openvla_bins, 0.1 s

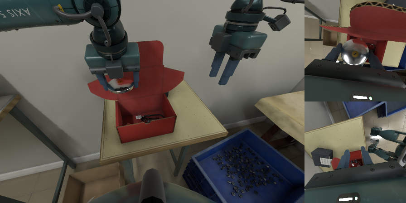R 192 -73 350, -1 75 66, 23 65 -73, 35. L -93 -51 360, -7 49 87, 98 -11 14, 77. Base. Head 0 41. Camera 399, 0 -75 -66

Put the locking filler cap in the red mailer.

128 128 128 128 128 128 80 136 135 141 128 119 119 156 128 128 128 128 128
